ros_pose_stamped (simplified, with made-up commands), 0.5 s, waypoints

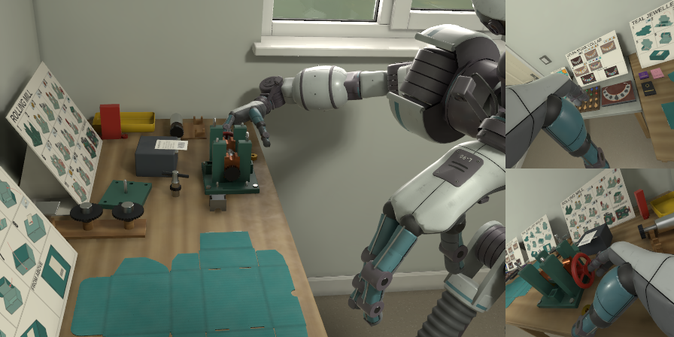R 182 -767 49, 35 81 -47, 92 -40 0, 107, tips 21 -6 153, 34 121 155, 9 122 155. L 564 210 372, 0 0 -100, -100 0 0, 119, tips 21 14 152, 30 -130 154, 6 -130 154. Base. Camera 986 518 758, -48 -74 -47, -85 52 5
right_pose: {position: {x: 0.1817, y: -0.7674, z: 0.0489}, orientation: {x: -0.718, y: -0.469, z: -0.431, w: 0.282}}
right_gripper: {position: 0.1067}
right_thumb: {thumb_x: 0.0212, thumb_y: -0.0056, thumb_z: 0.1533}
right_index: {index_x: 0.0343, index_y: 0.1211, index_z: 0.1546}
right_middle: {middle_x: 0.0087, middle_y: 0.1219, middle_z: 0.1546}
left_pose: {position: {x: 0.5636, y: 0.2095, z: 0.3718}, orientation: {x: -0.707, y: 0.707, z: 0.000, w: 0.000}}
left_gripper: {position: 0.1190}
left_thumb: {thumb_x: 0.0214, thumb_y: 0.0135, thumb_z: 0.1519}
left_index: {index_x: 0.0299, index_y: -0.1296, index_z: 0.1536}
left_middle: {middle_x: 0.0058, middle_y: -0.1301, middle_z: 0.1545}
base: {forward: 0.0000, left: 0.0000, turn_left: 0.000}

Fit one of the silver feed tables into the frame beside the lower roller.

right_pose: {position: {x: 0.1819, y: -0.7677, z: 0.0918}, orientation: {x: -0.718, y: -0.469, z: -0.431, w: 0.282}}
right_thumb: {thumb_x: 0.0208, thumb_y: -0.0052, thumb_z: 0.1533}
right_index: {index_x: 0.0344, index_y: 0.1208, index_z: 0.1547}
right_middle: {middle_x: 0.0087, middle_y: 0.1217, middle_z: 0.1546}
left_pose: {position: {x: 0.5636, y: 0.2095, z: 0.3718}, orientation: {x: -0.708, y: 0.707, z: 0.000, w: 0.000}}
